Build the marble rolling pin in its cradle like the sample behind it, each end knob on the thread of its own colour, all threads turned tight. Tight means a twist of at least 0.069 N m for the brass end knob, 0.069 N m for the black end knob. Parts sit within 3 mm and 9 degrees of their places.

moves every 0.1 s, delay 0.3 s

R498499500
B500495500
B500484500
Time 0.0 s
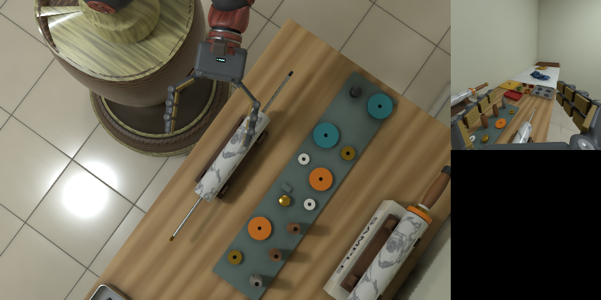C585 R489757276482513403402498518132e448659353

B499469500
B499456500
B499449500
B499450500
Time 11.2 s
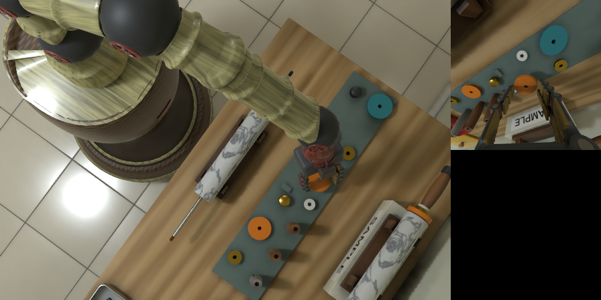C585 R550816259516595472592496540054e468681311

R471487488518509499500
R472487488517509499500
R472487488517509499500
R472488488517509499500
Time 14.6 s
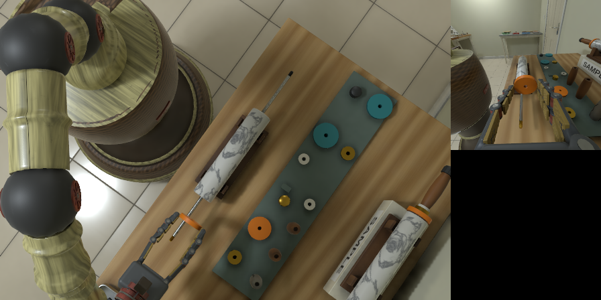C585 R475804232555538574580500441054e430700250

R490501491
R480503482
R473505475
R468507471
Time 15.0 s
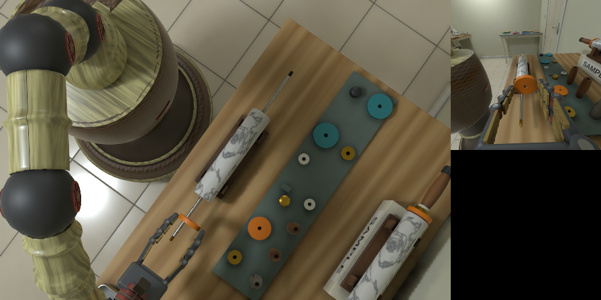C585 R474805231555538574580500441054e430700250

R469509470
R471514470
R475518472
R482520478
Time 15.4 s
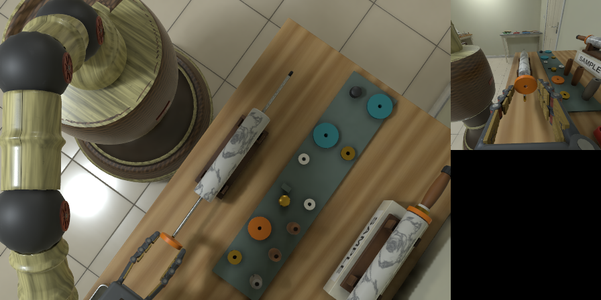C585 R462807220555537574580500440054e424706243

R488518485
R496513496
R502507504
R503502506
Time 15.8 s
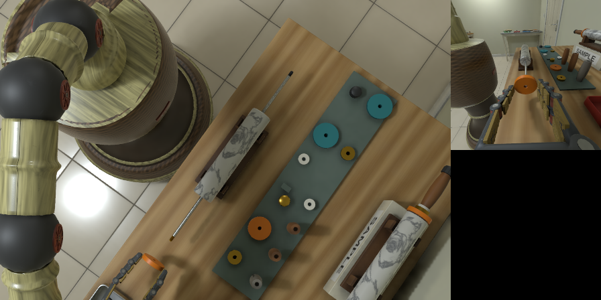C585 R452816208555537575580500441054e419718236

hold
R500498502
hold
hold
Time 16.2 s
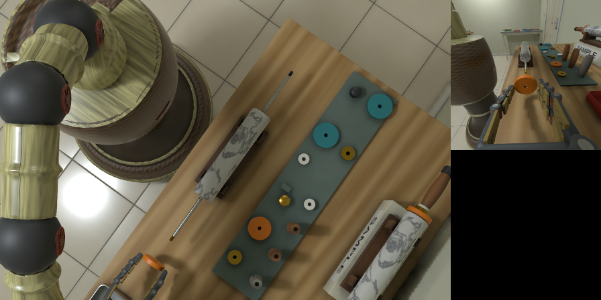C585 R453819209555538574580500441054e418721234

R503498505
R506498510
R512498517
R516498521
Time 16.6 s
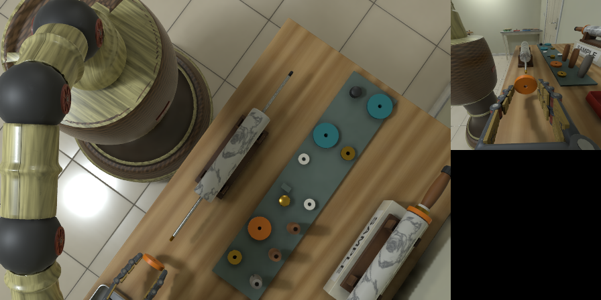C585 R453819209555538574580500440054e418721234

R514498519
R510499514
R506500509
R504500507
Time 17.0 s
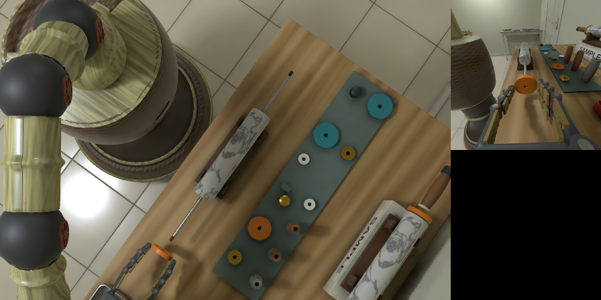C585 R458819215555538574580500441054e421718237

R503501507
R504501508
R504500508
R504498507
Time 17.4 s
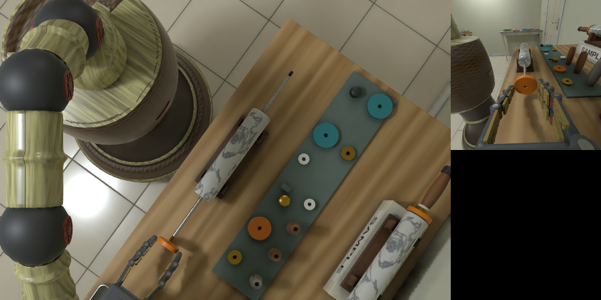C585 R461819219555538574580500441054e423716238

R503498505
hold
hold
hold
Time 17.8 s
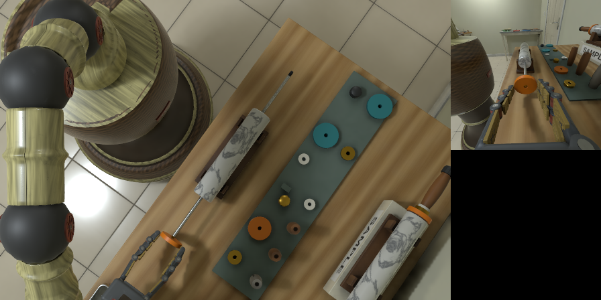C585 R463820221555537574580500441054e424715239

R502498505
R506498510
R511498518
R516499524
R519498528
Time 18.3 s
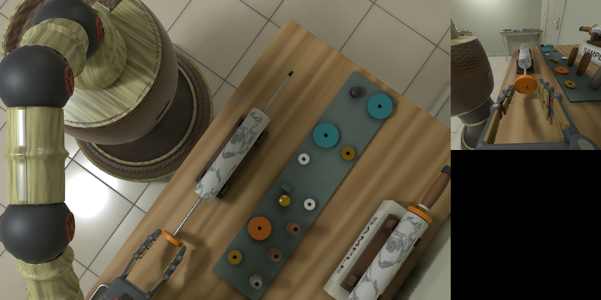C585 R463820222555537574580500440054e424714239

R520498529
R520499529
R519499528
R516499524
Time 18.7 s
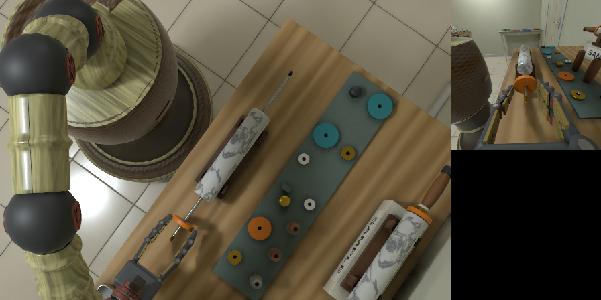C585 R471820232555538574580499440054e428710243

R512498518
R507498511
R503499507500500500513
R501499503
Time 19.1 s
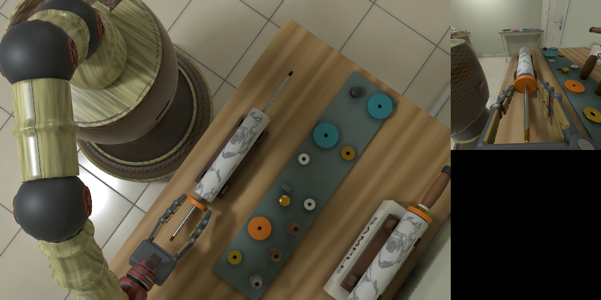C585 R478820243555538574580500441054e433706247

hold
hold
R500498502
hold
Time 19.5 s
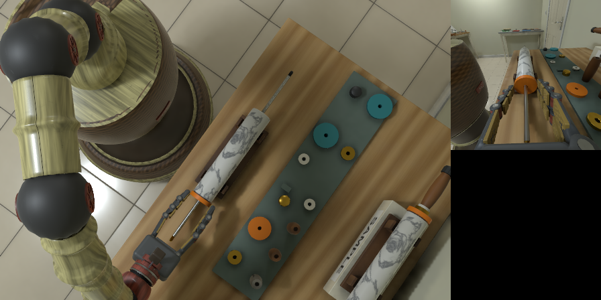C585 R480820245555538574580500441055e434705249

hold
hold
hold
R498493499500500500475
R497485497
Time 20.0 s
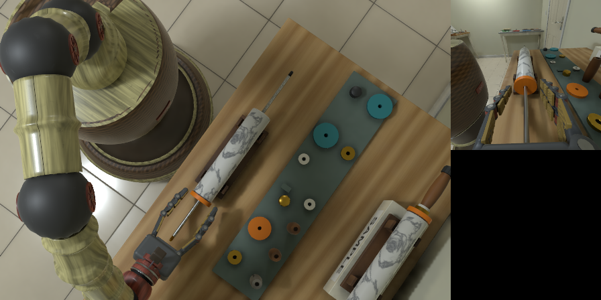C585 R480820245555538574580500441068e434705249

R495475493
R494469490498499501500
R497473488494498502500
R502481488490497504500
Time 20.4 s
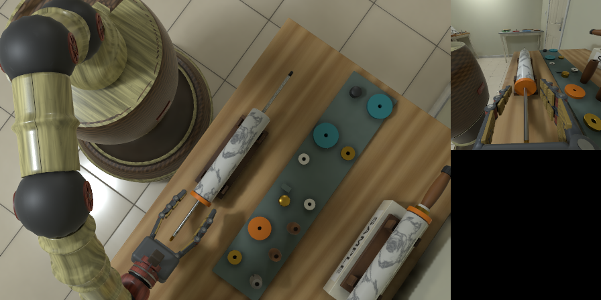C585 R479816244555538574580500441068e434703249

R506490490486496505500
R509494489483495506500
R510497490483495507500
R510497490483495507500
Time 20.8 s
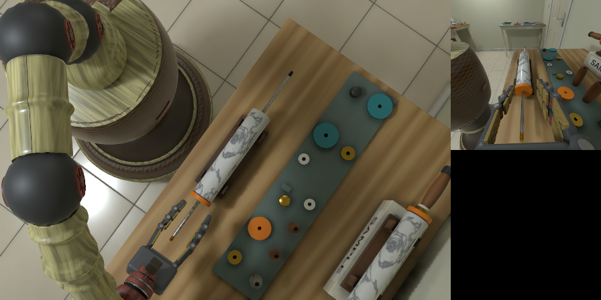C585 R478807238551548571582497443048e433694254

R510497490482495506500
R510496491482495506500
R510497492482495507500
R510497492482495507500
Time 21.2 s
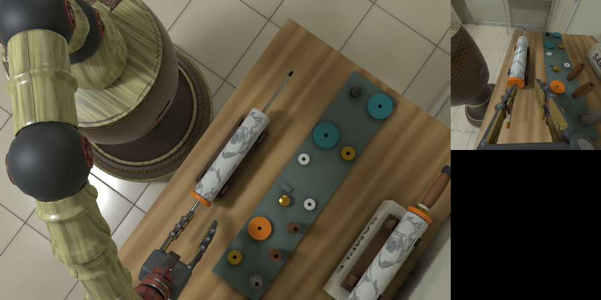C585 R483806233540569560587493451043e438685263

R510497491482495506500
R510497491483496506500
R510498492483496506500
R510498493482495507500
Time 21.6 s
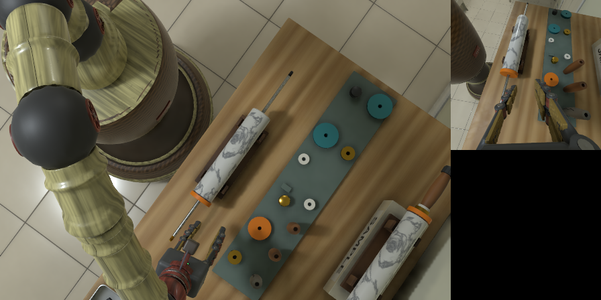C585 R487806229528586543591490460043e442678273

R511498493482495507500
R511498493482495506500
R510500493483495506500
R509499493483495507500
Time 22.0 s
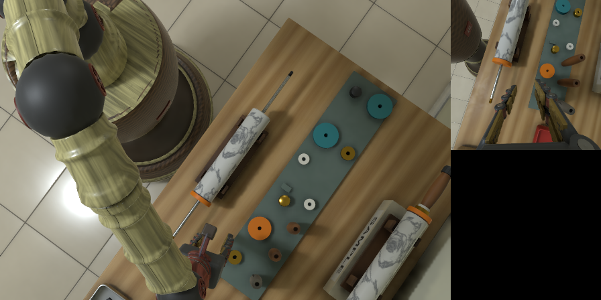C585 R491805225517596521595490469043e445673283

R510500493482495507500
R510499493482495506500
R510501494483495506500
R509502494483496506500
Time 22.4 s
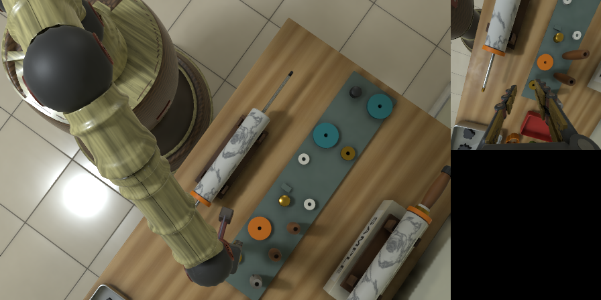C585 R496806221506600497597493478043e447670290

R507509493486496505500
R505516492490497504500
R501524492494499502500
R499527492
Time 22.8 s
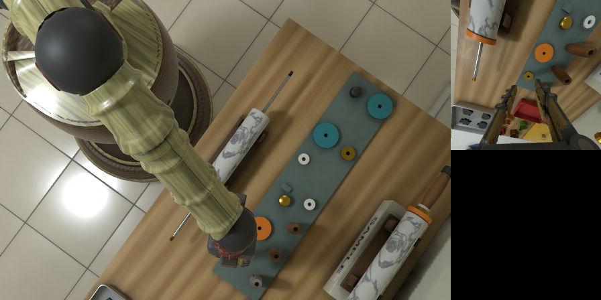C585 R500807218498596473599498486043e451670296

R497522494
R497514497
R498504499
hold
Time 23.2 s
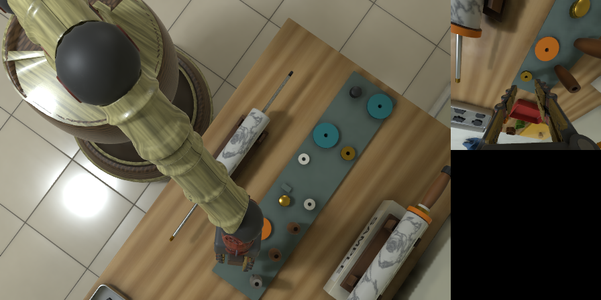C585 R502818215496594466599500488043e455677294

hold
hold
hold
R499499500
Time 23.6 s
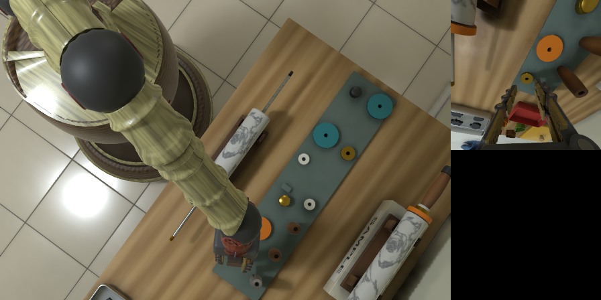C585 R501820214496594466599500488043e456679292

R499499500
R498499499
hold
R499499500
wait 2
